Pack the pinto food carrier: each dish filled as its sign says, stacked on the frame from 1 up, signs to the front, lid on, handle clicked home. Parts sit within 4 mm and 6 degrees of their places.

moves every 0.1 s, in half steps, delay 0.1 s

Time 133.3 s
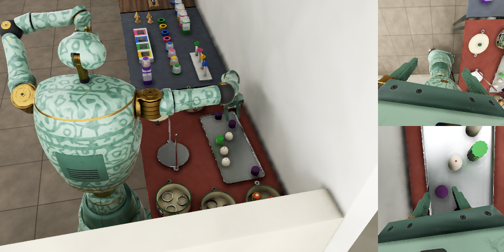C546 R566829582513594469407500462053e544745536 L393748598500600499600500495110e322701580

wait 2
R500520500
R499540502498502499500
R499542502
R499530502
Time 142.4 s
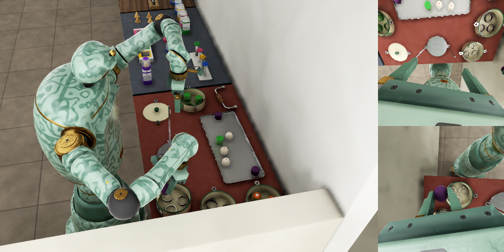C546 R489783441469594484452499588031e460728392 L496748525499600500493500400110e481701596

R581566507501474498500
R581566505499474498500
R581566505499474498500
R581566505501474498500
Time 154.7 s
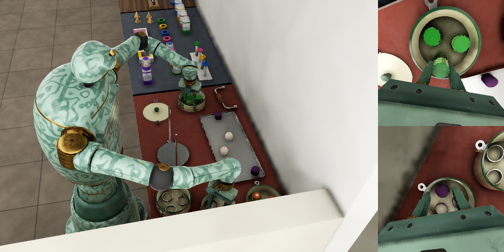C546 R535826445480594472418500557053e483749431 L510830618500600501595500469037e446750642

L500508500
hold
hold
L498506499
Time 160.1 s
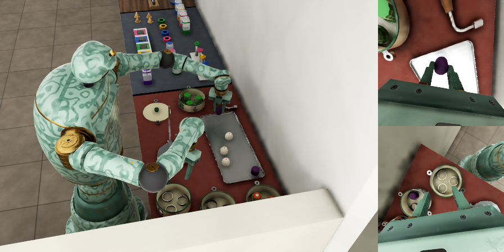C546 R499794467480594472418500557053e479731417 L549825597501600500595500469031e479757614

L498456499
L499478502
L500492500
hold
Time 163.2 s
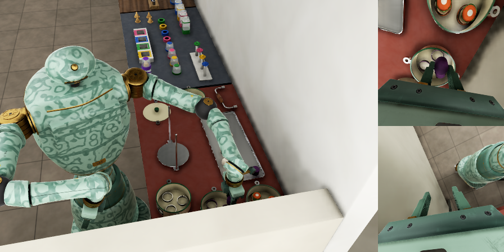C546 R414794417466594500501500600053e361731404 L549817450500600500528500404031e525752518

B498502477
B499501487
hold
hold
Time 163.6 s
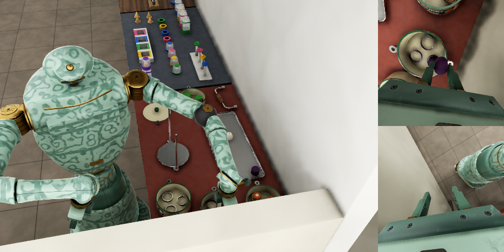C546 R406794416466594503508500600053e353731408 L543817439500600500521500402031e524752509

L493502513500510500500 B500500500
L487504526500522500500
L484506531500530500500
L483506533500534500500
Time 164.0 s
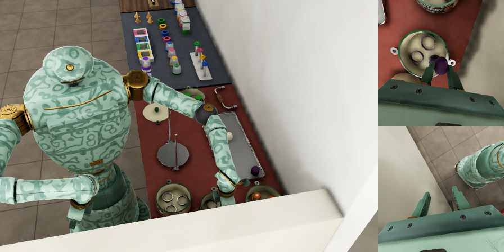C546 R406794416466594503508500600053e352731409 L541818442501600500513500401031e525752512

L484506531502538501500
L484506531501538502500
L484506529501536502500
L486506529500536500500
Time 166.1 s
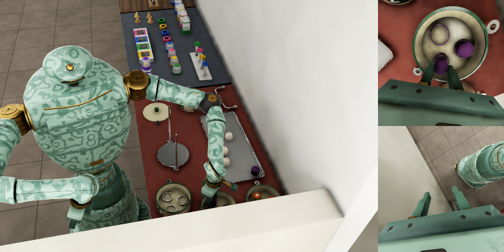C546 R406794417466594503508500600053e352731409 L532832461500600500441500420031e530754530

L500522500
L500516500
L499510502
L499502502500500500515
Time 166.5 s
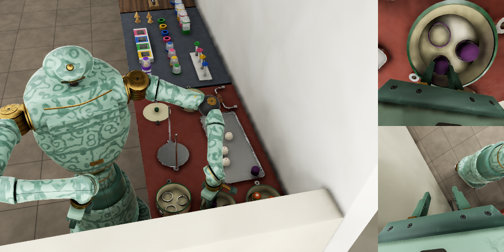C546 R406794417466594503508500600053e352731409 L532837461500600500441500419032e529756529

hold
hold
L500498500
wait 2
L499476502
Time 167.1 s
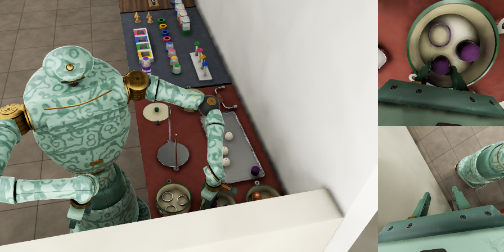C546 R406794417466594503508500600053e352731409 L532837461500600500441500419047e529756529

L501450502500498500507
L510426511500492500500
L523418523500486500500
L549440544500478500500
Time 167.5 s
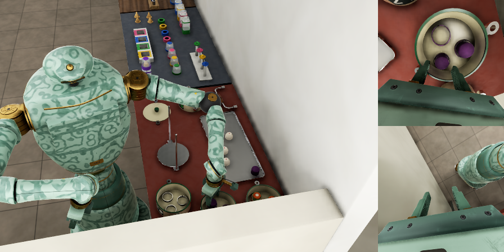C546 R406794416466594503508500600053e352731409 L533828462500600500443500418054e530752532

L569472559499470502500
L577496568499466502500
L574510567500464500500
L572516564501462498500
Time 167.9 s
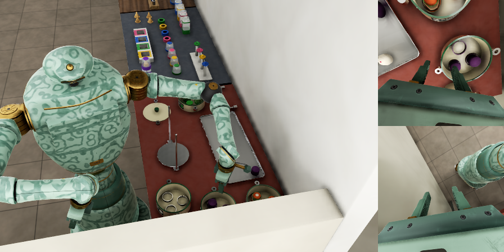C546 R406794417466594503508500600053e352731409 L546820473499600500460499408054e531748542

L571516562500462500500
L571516562500464500500
L573514562501464498500
L575514563501464498500
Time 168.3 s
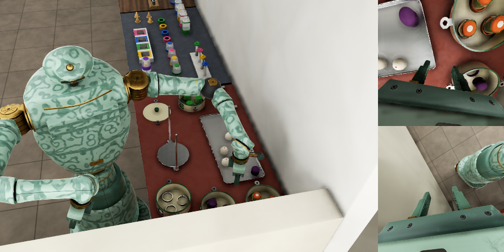C546 R406794417466594503508500600053e352731408 L562824486499600500487500401054e531748548

L576516565500464500500
L573516562500470500500
L563512554501476498500
L544508538501484498500
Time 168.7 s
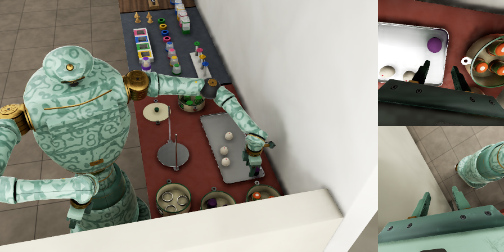C546 R406794417466594503508500600053e352731408 L578827499499600500513500401054e530749549

L527504524501492498500
L512502511501496498500
hold
hold
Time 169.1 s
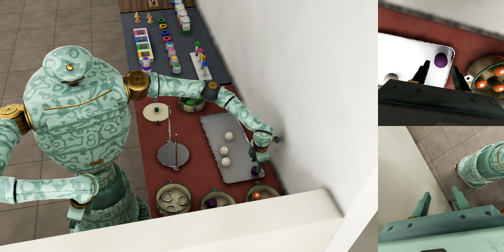C546 R406794417466594503508500600053e352731408 L585829505500600500521500402054e530750547

hold
hold
L501520502
L501540502500502500500
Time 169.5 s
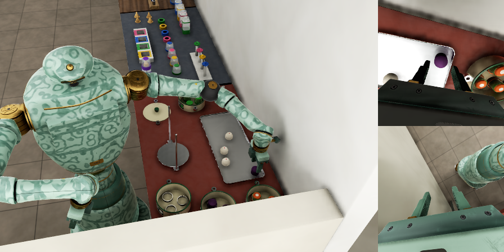C546 R406794417466594503508500600053e352731409 L585829505500600500521500402054e530750547

L500542500
L500530500
L500514500
L500504500
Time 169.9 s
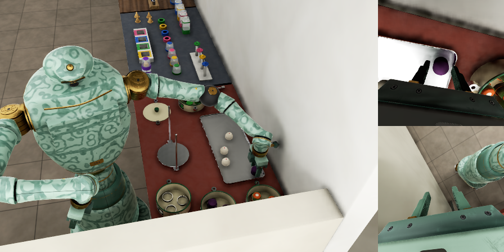C546 R406794417466594503508500600053e352731409 L585837505500600500520500402054e530754544

hold
hold
L498498501500500500477
hold
hold
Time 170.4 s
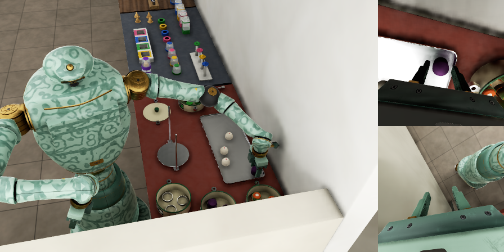C546 R406794417466594503508500600053e352731409 L585838505500600500520500402054e530755543

hold
hold
hold
hold
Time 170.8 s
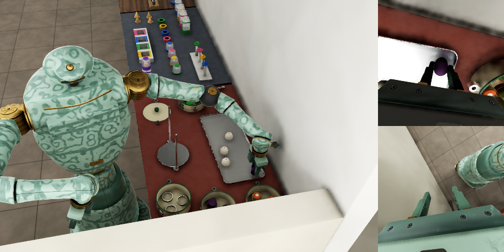C546 R406794417466594503508500600053e352731409 L585837505500600500520500402032e530755544

L500478500
L499454498
L486436482
L469434459
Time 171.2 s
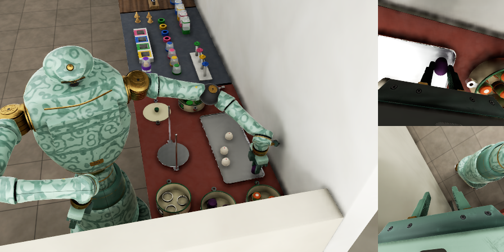C546 R406794416466594503508500600053e352731409 L585833505500600500520500402031e530752545

L455446436500502500500
L445462424
L441476418
L439484416499502502500
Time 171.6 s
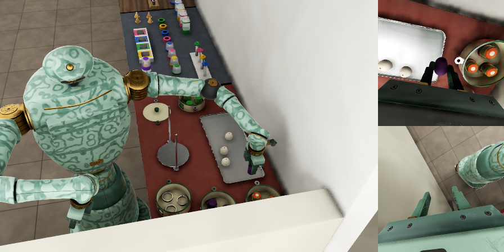C546 R406794417466594503508500600053e352731409 L576821493500600500519500402031e531748547

L437492415
L437498415500502500500
L439504416500502500500
L441508416
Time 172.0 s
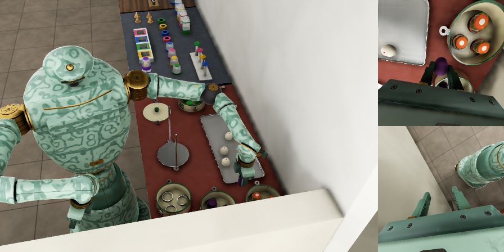C546 R406794417466594503508500600053e352731408 L563820475500600500518500402031e531749538

L444510421498502499500
L450510431
L465508454500502500500
L478504472
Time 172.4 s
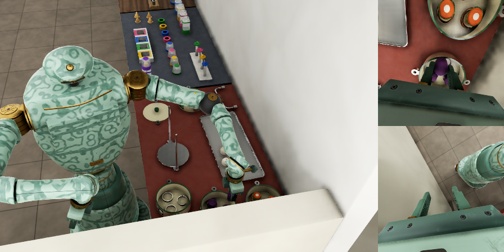C546 R406794416466594503508500600053e352731409 L551822458500600500517500401031e529752526

L491502487
L497500497
hold
hold
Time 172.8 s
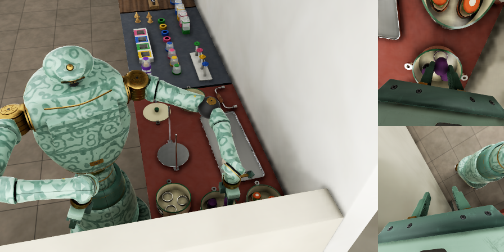C546 R406794417466594503508500600053e352731409 L548823454500600501517501401031e528752523

hold
L499516502
L499534504
L499544502
L499544502
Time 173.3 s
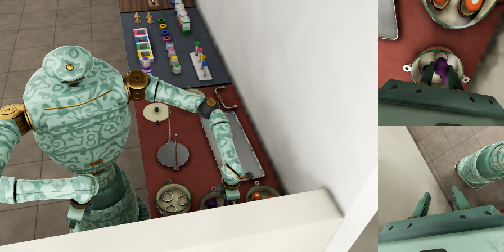C546 R406794417466594503508500600053e352731409 L548826455500600501516501401031e528754522

L498536501
L499528502
L500522500
L500518500
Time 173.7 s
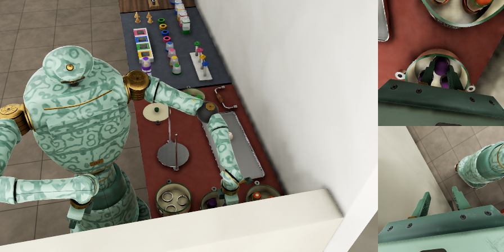C546 R406794417466594503508500600053e352731409 L548835455500600501517501401031e527758521

L498508499
L499502502500500500515
L499500502
hold
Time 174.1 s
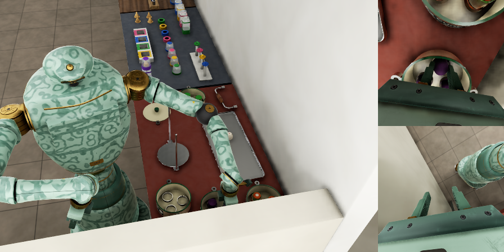C546 R406794416466594503508500600053e352731409 L548837455500600500517500401031e526759520

hold
hold
hold
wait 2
L499482502500500500508
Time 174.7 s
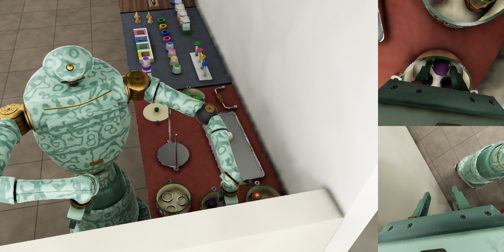C546 R406794417466594503508500600053e352731409 L548837455500600501517501401046e526759520

L499466502
L499454502
L498450499
L500460500
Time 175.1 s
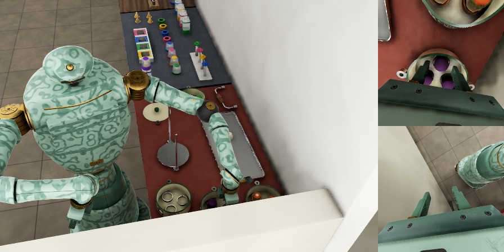C546 R406794417466594503508500600053e352731409 L548831455500600500517501401054e527756522

L500474500
hold
L499496502
hold
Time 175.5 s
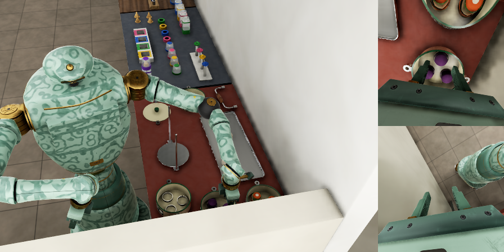C546 R406794417466594503508500600053e352731409 L548825455500600500516500401054e528753523

hold
L500498500
R499492502e499486502 L500490500e500488500
R499480502e500468506 L498478499498500499500e498476501
R499466502e501450511 L498466501e496464501
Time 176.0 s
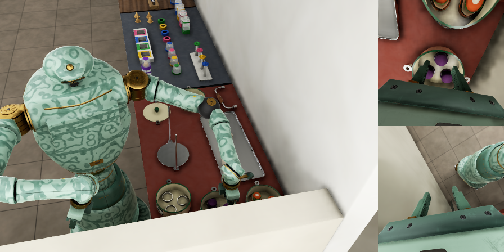C546 R406794417466594503508500600053e352730409 L548825455500600501516501401054e528753523

R498456501e501442513 L498456501e492456498
R498448501e500436515 L499448502e492450498
R500446500e500436515 L500446500e492450498
R500452500e501444513 L499452502e492454498
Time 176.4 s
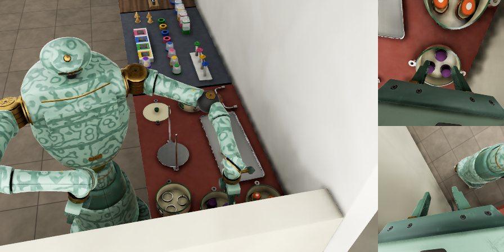C546 R406784417466594503508500600053e353718411 L548815455500600500516500401054e527743523

R499454502e501446513 L499454502e492454498
R499456502e499448512 L500456500e493454496
R500460500e499452510 L500460500e493458496
R500464500e500456508 L498464501e493462496
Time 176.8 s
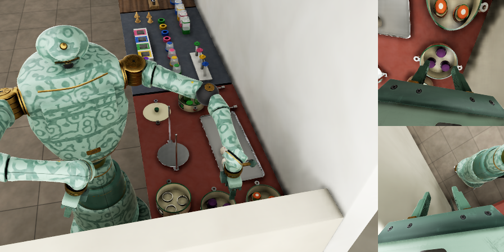C546 R406774417466594503508500600053e353706414 L548805455500600500516500401054e526733522

R500462500e499454510 L500460500e492460498
R499458502e499454510 L500458500e493458496
R499458502e500452508 L500458500e493458496
R498460499e500454508 L498460501e493458496
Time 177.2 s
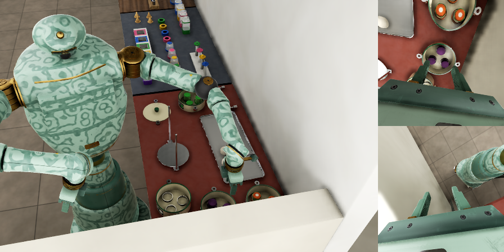C546 R406766417466594503508500600053e353696416 L548797455500600500517500401054e524724522

R498458499e500450508 L499458502e493456496
R500456500e502448509 L500456500e493452496
R500456500e504448509 L500456500e493452494
R500464500e504452507 L500462500e493458494
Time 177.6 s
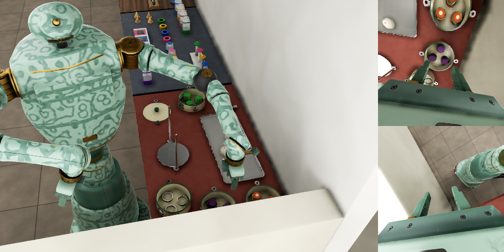C546 R406757417466594503508500600053e354685418 L548788455500600500516500401054e522715521

R500474500e503462505 L499474502e493466494
R499486502e503478503 L499488502e497480495
Re501490502
hold
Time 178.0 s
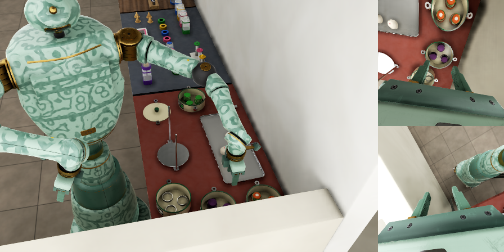C546 R406751417466594503508500600053e355677419 L548782455500600500516500401054e521707520

hold
hold
L499498504
L501506519501496498500
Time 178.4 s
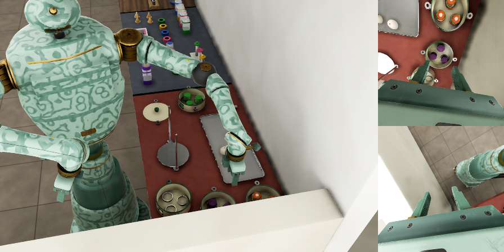C546 R406751417466594503508500600053e355677420 L548783455500600500516500401054e521708520

L502516540501490498500
L508528566501480496500
L509536585502474494500
L511538594502470492500
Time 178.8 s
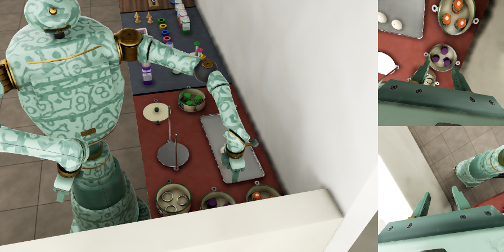C546 R406751416466594503508500600053e355677420 L549786463502600501524500403054e524708527

L511538594504466493500
L508538589504464493500
L509536585504464493500
L509532583504466493500
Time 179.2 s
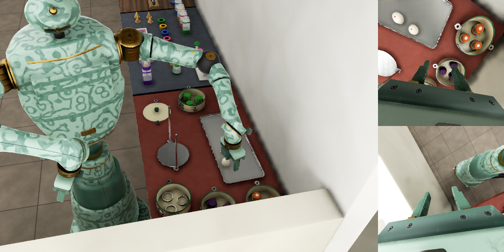C546 R406751417466594503508500600053e355677420 L551795482507600504547500412054e526710543

L508532581506466493500
L506532578506464493500
L506532578505464495500
L506530578505464495500
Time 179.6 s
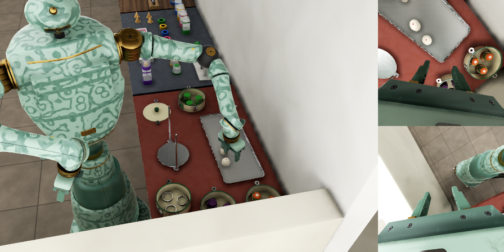C546 R406751417466594503508500600053e355677420 L553802499511599510569500427054e526710553

L506530578507466496500
L506532578507466496500
L506532578507466496500
L506532578507464496500
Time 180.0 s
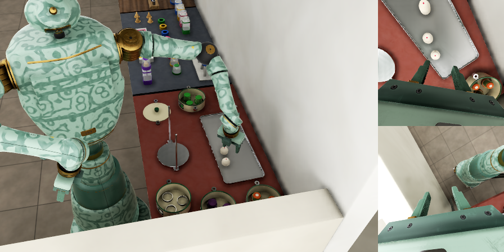C546 R406751417466594503508500600053e355677420 L555809516510598518585501448054e525711559

L506532580507464496500
L507534584509466496500
L506534588509466498500
L505536590509466498500
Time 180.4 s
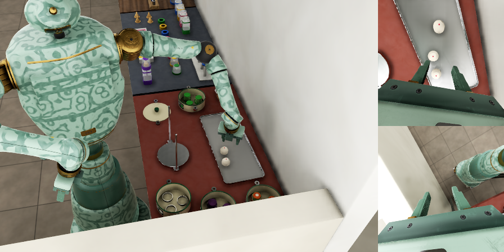C546 R406751417466594503508500600053e355677420 L557817534507596526596500472054e524712563

L507538593509468498500
L506536586506472500500
L505530576504478499500
L503520552504486499500
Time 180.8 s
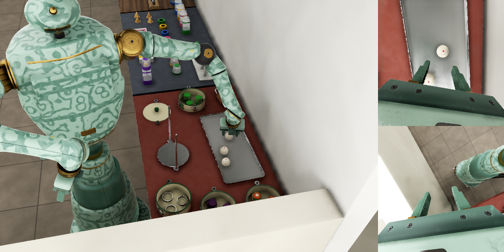C546 R406751417466594503508500600053e355677420 L558825553501594533600501496054e523716564

L502512532502492499500
L500504515
hold
L500498500500500500500
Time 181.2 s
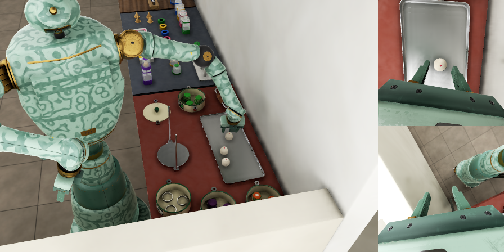C546 R406751417466594503508500600053e355677420 L559828561499594534600500503054e522719565

hold
hold
hold
L500520500
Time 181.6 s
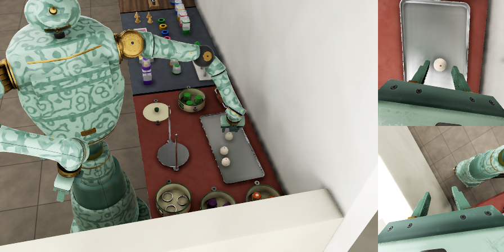C546 R406751417466594503508500600053e355677420 L559828561499594534600500503054e522719565

L500540500
R500500500 L500542500
L500532500
L500518500
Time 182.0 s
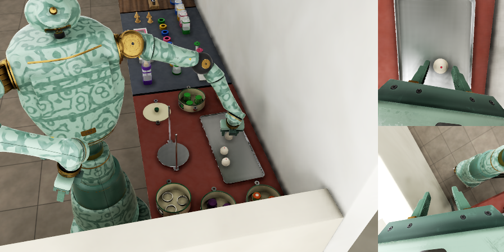C546 R406751417466594503508500600053e355677420 L559836561498594534600501504054e520725561

hold
hold
L500498500500500500477
hold
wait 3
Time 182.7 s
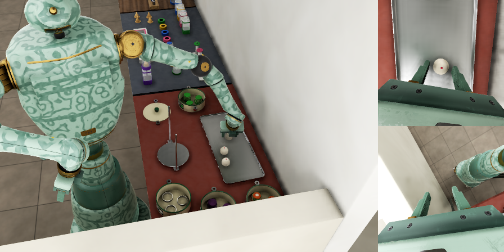C546 R406751417466594503508500600053e355677420 L559837561498594534600500504054e520727560

hold
hold
hold
hold
